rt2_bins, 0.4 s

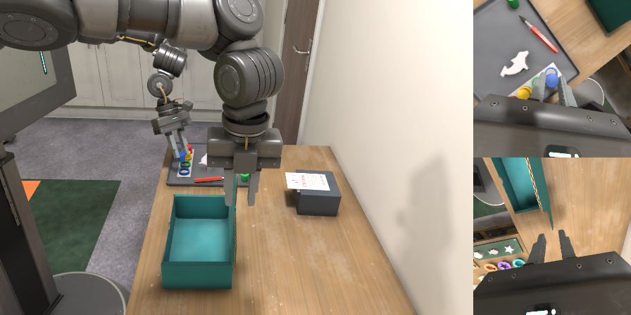R 658 -148 276, 0 0 -100, 96 27 0, 26. L 393 267 75, 36 -25 -90, -56 -83 0, 24. Base. Camera 738 -607 644, -16 83 -53, 97 22 5

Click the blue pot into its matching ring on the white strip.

0 128 128 128 128 128 128 194 132 126 122 128 128 128 255 128 128 128
